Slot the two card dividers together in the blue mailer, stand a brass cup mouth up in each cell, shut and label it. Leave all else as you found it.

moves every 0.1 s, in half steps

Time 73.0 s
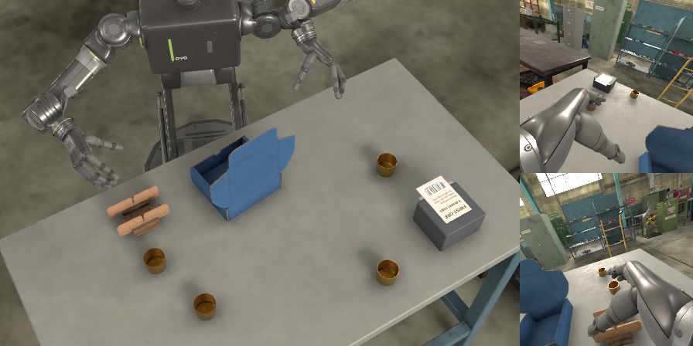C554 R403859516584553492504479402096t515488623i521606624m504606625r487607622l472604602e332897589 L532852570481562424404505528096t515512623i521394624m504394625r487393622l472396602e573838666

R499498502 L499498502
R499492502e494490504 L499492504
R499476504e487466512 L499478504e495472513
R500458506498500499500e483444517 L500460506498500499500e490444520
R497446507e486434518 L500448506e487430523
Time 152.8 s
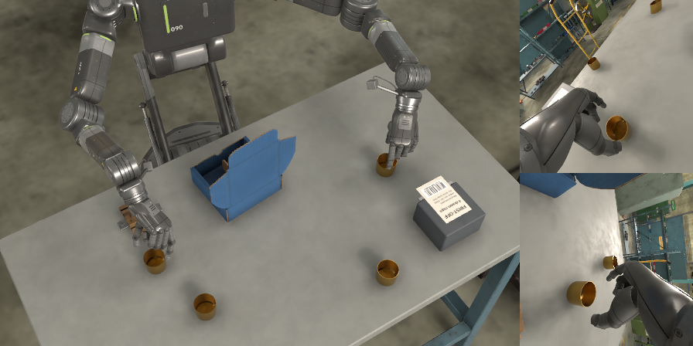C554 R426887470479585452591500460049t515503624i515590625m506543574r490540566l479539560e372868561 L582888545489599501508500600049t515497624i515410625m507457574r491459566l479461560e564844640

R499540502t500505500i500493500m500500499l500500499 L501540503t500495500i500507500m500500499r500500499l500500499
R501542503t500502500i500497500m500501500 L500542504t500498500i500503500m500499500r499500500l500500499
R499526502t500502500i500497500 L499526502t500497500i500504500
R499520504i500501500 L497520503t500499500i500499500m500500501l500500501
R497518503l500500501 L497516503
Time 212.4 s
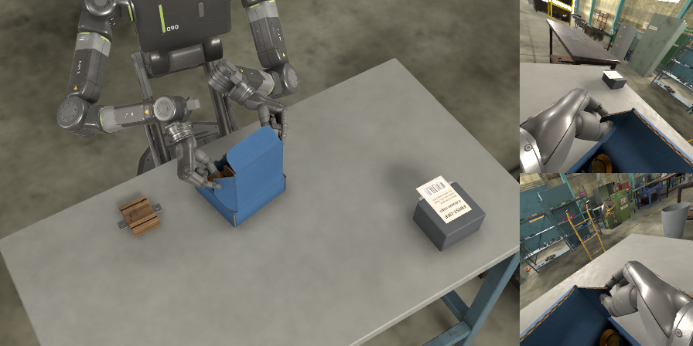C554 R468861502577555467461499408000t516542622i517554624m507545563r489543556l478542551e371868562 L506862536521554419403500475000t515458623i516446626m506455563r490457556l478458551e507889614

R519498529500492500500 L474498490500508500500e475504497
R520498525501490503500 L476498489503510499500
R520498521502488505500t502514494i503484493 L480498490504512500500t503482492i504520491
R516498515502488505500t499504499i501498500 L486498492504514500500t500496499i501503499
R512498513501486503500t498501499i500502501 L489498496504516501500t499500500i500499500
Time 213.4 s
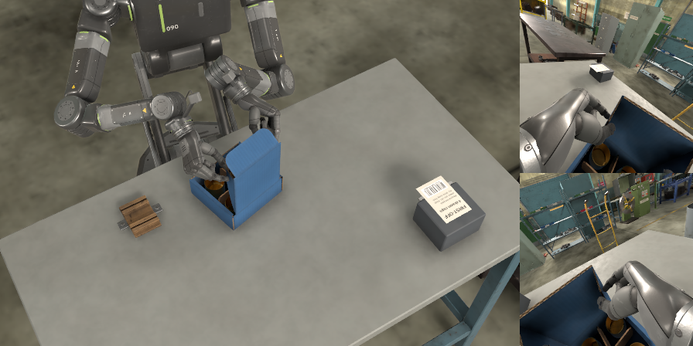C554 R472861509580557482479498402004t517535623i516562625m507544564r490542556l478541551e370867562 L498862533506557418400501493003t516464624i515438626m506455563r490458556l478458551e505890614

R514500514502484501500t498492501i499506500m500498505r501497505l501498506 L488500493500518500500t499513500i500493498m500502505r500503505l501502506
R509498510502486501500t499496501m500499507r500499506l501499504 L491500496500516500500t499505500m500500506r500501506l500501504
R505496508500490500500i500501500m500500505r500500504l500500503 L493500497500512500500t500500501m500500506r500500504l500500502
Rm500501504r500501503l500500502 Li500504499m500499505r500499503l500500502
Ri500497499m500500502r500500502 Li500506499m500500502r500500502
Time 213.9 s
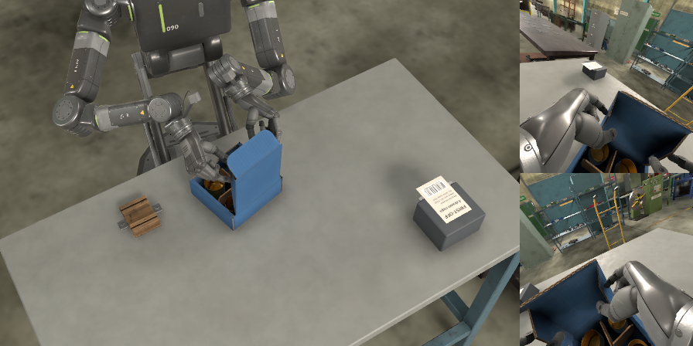C554 R474861511581558490488499401016t515527624i514572626m507543572r490541564l478540558e368867562 L496862531499557418400501502017t515474625i514427625m506456573r490459564l478460557e505891615

R503498503500498500500i500495499m500500502r500500502l501500501 Lt500499500i501507500m500500502r500500502
Ri501494499l501500501 Li501508500l501500501
Ri501493499r500500501 Li501509500r500500501
Rl500499501 Li501509499l500500501
Ri501493499 Li501509499
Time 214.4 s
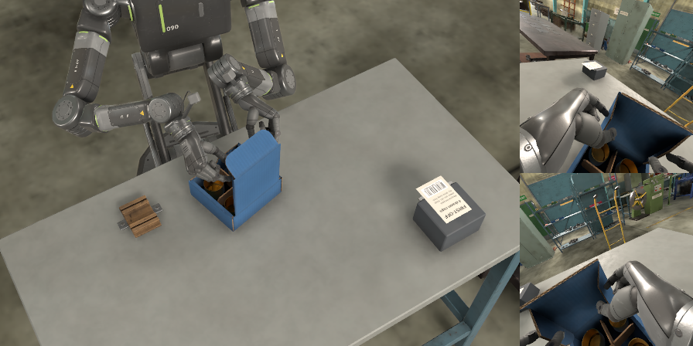C554 R474862511581558490489499401014t515527624i515568625m507543574r490541566l479539559e368867562 L496862531499557418400501503014t515473625i515432625m507457574r490459566l478460559e506891615

Ri501494500 Ll500501501
hold
Ri501496500 L497498501
hold
hold
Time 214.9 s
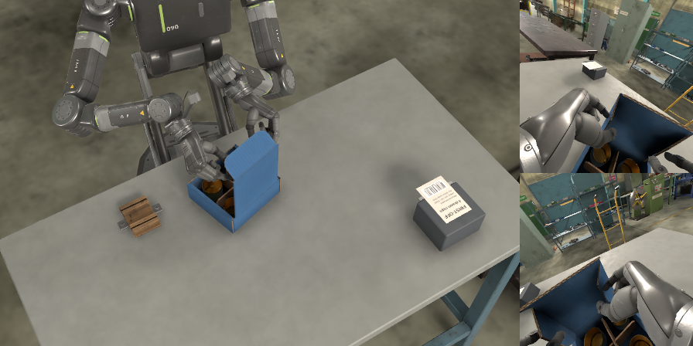C554 R474862512581558490489499401012t515527624i515565625m507543574r490540566l478539559e368867562 L496862531498557418400501503012t515473625i515435625m507457574r490459566l478461560e505891615

Ri500498500
Ri500499500 Li501503499
R494498498499494502500 L501498503502502501500
R473498477503476508500i500500499 L517496506507502503500
R450494453506462513500 L532492512512504502500i500502500
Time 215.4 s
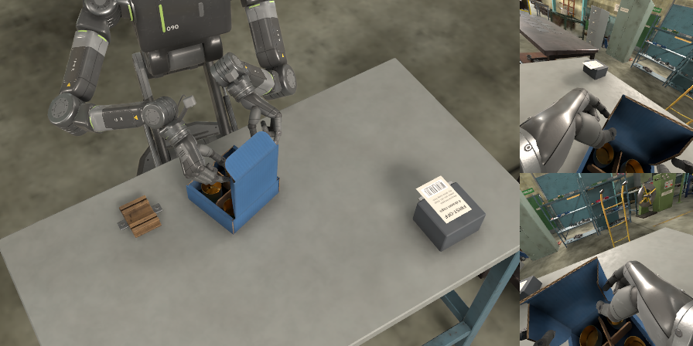C554 R472862510580560497496499400012t515527624i515564625m507543574r490540566l478539559e366865562 L497862532498559420400500503012t515473625i516436625m507457574r490459566l478461560e506891615

R443490442502460511500i500501500 L540494513512514502500i500501500e538494508
R456492447501464509500t500502500i500499500 L541496520511526500500t500498500i500499500
R478494462498466510500t501506499i501496499r500500499 L542496540509532499500t500493498i500503499m500500499r500500499l501500499e564506533
R496494473498466510500t502514496i502488496m500500497r500500497l501501498 L543494551509534499500t501489497i501507498m500500497r500500497l501500497e578500541
R497494464496468509500t500502500i500499500m499500500r500499500l501500500 L551496535509532499500t500501500i499498501m500500501r500501500l500499500e577494540
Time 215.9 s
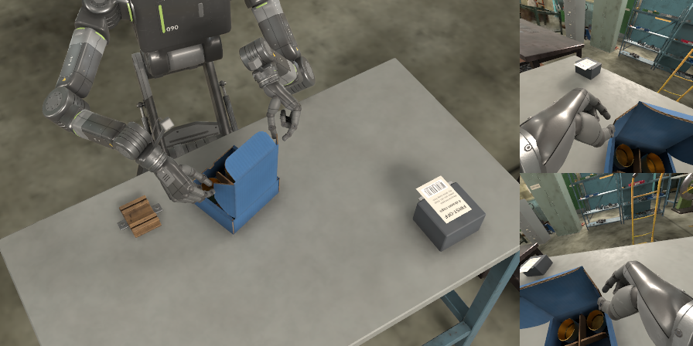C554 R462861498571567523529502404002t516534623i516559623m507543573r490541565l479539559e365856559 L507861540481567428403499524003t516466623i516440624m507457573r490459565l479461558e520891621

R492496454497472507500t500505499i500496500m500500499r500500499l500500499 L557496509507528498500t500500501i500498501m500500501r500500501l500500501
R502500456498484506500t499496502i499506502m500500502r500500501l500500501 L545500483504516500500t499505502i499495502r500500502
R515500467t499494502i499505502r500500501 L527500474
R513500484497500501500 L512498481
hold
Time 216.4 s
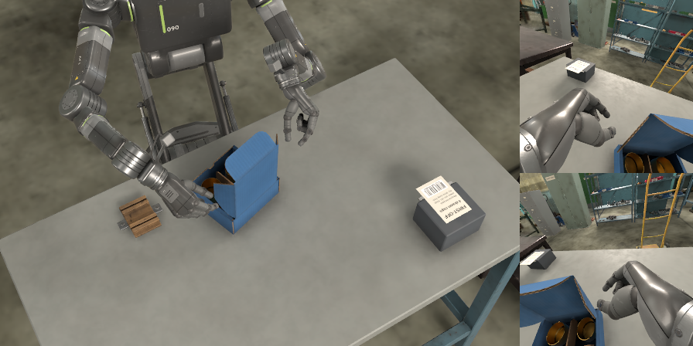C554 R464861489565570531541502409008t515531625i516563626m506543574r490540566l479539559e377851556 L517862537472570434407498537009t515470625i515435626m507457574r490460566l479461559e528889624

Rt500499500
hold
R499498502500500500500
hold
L502500501
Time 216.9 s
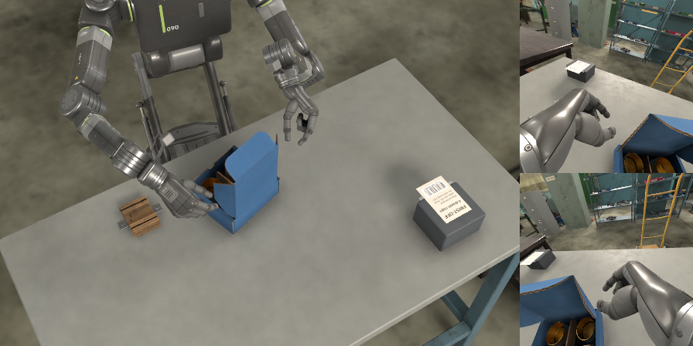C554 R464861489565570531541502409009t515530625i515564626m506543574r490540566l479539559e377851556 L516862537472570434407498537009t515470625i515435626m507457574r490460566l479461559e528889624

L503500503
L503498503
hold
hold
R502498501500498500500 L497498501501502498500
R517498500499486502500 L487498491503510499500
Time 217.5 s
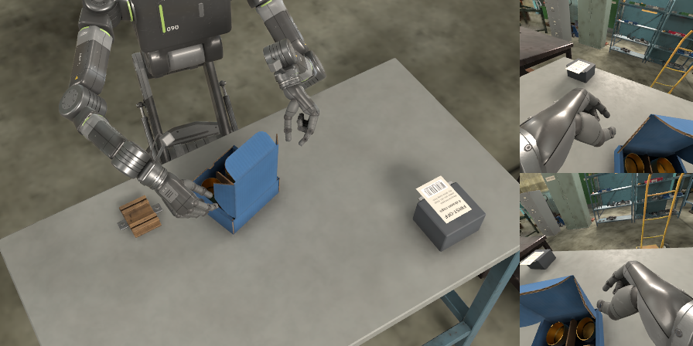C554 R464861488565570531542502409009t515530625i515564626m506543574r490540566l479539559e378851556 L517862537472570434407498537009t515470625i515435626m507457574r490460566l479461559e528889624

R533496502499474504500 L476496478505518498500
R534496511499470504500 L474496479505524498500
R524496520499474504500 L475496488503524499500
R511496521497486503500 L473496498503514499500
R505494521496494505500 L470494501503506497500
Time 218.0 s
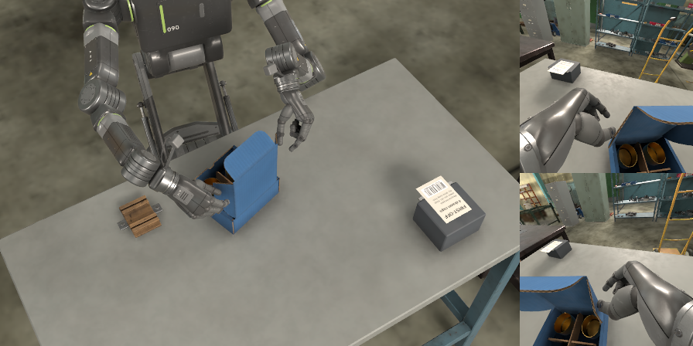C554 R470861491555572542560502420009t514530625i515564626m506543574r490540566l479539559e391845556 L510862533463573442415498552009t515470625i515435626m507457574r490460566l479461559e527886621

R502496518 L471496497503500497500
R508498518499500504500 L473496492503500497500i500500499
R510498519497500503500t501499500 L475498488503500497500
R511498517497500503500 L477498487505500498500t502502500e492484482
R509498514497502503500 L480498486e498480484
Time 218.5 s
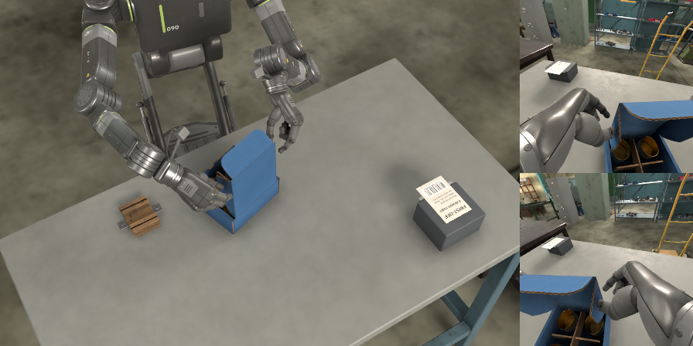C554 R472861495552575541560502420009t514530624i515564626m506543574r490540566l479539559e388847556 L504861531465576445415498552009t513470624i515436625m507457574r490460566l479461559e524884617

R509496514496500505500t502499500 L482498486503500499500t503502500e501480485
R506498511499500504500t502499500 L488496491e505484491
R505498508 L494498498e510488497
Ri500500499 L497498501500500500500t503500500
Lt502495499i500504499m500500499r500500499l500500499
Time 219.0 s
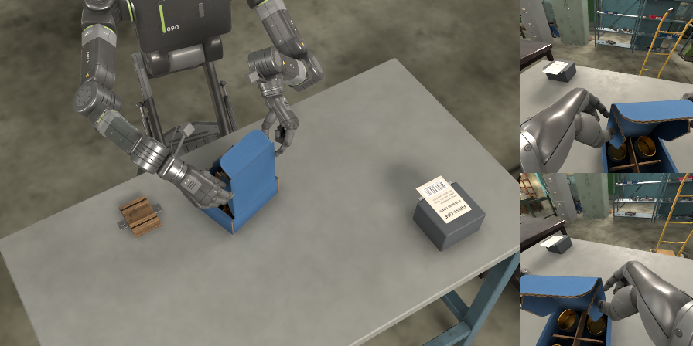C554 R473861497550577539559502420009t514530624i515564626m506543574r490540566l479539559e388847556 L501861529465577446415498552010t514470624i515435625m507457574r490460566l479461559e525880616

Lt502493499i501506499m500500497r500500497l500500498
Ll501500497
R500496506t501502500i500498500 L498498499500502500500i501506499m500500497r500500497
R491496507500510500500t501507499i501494499m500500498r500501498l500500498e475504499 L500496489500510500500t502495499m500500497r500500497l501499497
R482496508500520500500m500500497r500500497e452512501 L502496479500520500500t502497499m500500497r500500497
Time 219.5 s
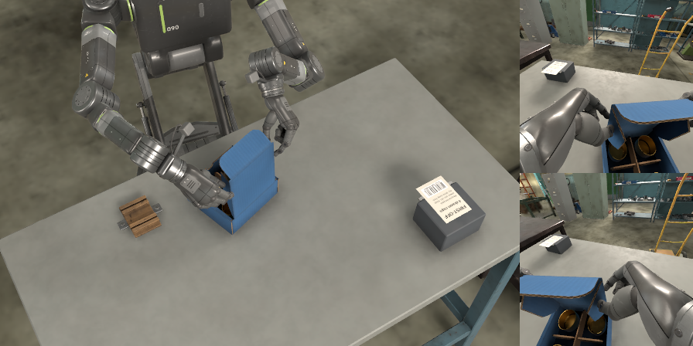C554 R472861497551577538557503418008t514531624i515565625m507543574r490540565l479539559e385847556 L501861528464577448416498554003t513466623i516439625m507456570r490460562l479461556e526880615

R479498511501526498500m500500497r500500497l500500497e444514502 L503498475498526499500t502498500i500502500m500500497r500499498l500499498
R480498514501524498500t502504499i501493498m500500497r500500497 L500498477497526501500t502500500m500500499
R489498513501516498500t502502500i501495499m500500497r500500497l501501498 L499496485497516501500t502501501i500499500m500500501r499499500l500500501
Rt502500500i501497499m500500497r500501498l501501498 Lr499500502l500500502
Rt501499500i500498500 Lt503501501i500499500m499500502
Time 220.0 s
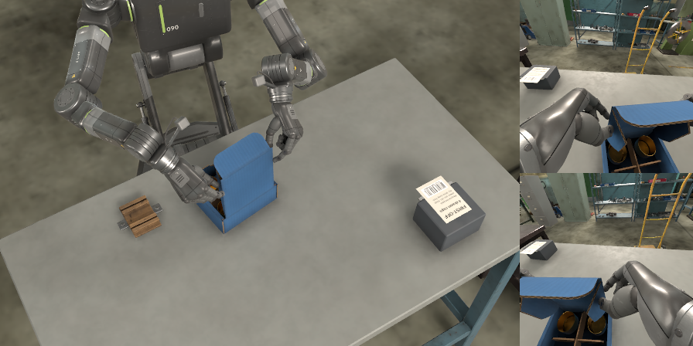C554 R468861497557577529543502410003t514535623i515563625m507544569r490540561l479540555e375849556 L502861523456577454426498567003t512466624i516439625m507456568r490459560l479460555e527878616

R504496506500498500500m499500500r500501501l500500501 L499498502m499500502r500500502l500501502
R504496506t501498501i500499500m500500502r500500502 Lm500500502r500500502
Rl500499502 Lt503503500i499498500m500500502l500500502
R505498504m500500502r500500502 Lt503504500m500500502r500500501
R501498496497498497500t502497501i500499500m500500502r500500502l500500501 L500502504497494497500i500498500r500500501l501500501
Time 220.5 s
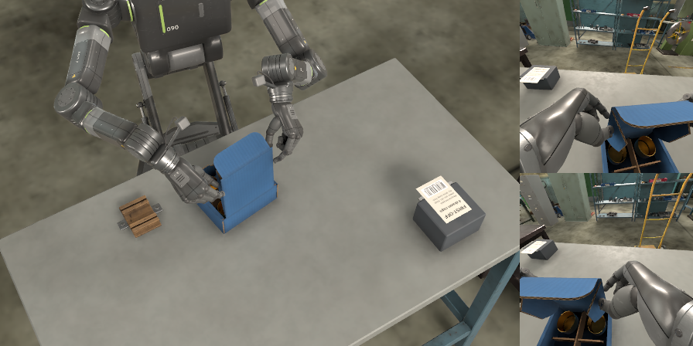C554 R468861497557577529543502410005t513533624i515563625m507544570r490541563l479539557e375849556 L502861523456577454426498567006t512467623i515437625m506456572r490459564l478460558e528878616

R500496489493496495500t502496500i500501500m500500502l500500502 L502504507493490495500t503505501i500498500m500500502r500500502l501500501
R499496491493494497500t502494500i500504500m500500502r500500502 L502502505496496494500t503506501i500497500m500500502
R501498496496490500500t502495500m500500502l500500502 L502498501500506496500l500500501
R504498500497484503500t502495500m500500502r500500502 L501498498503514497500t503505501
R506496502497478503500r500499501 L501498498503520497500
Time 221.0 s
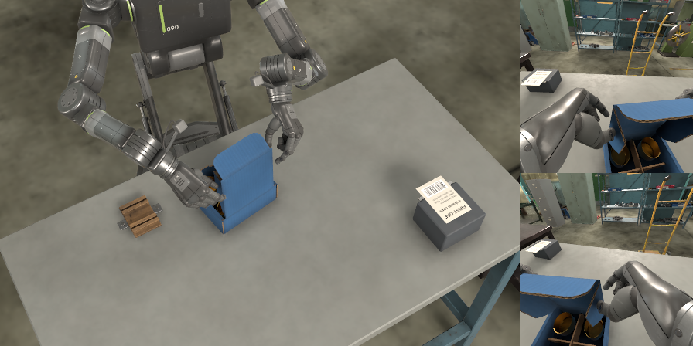C554 R468861495555578530551498414013t514527624i515567625m507543573r490541565l478540559e378849556 L502862524459578453427502568013t513473624i515434625m506456574r490459566l479461559e528879616

R508496501496470505500 L500496496503530497500
R508496501496464505500t502498501 L498496493504536495500t503502500i500499500
R509498505496462505500t502499501 L496498494502540494500t503502500
R506500511495462502500 L493500497500540494500
R500502522488464498500t502501500 L484502507495534490500
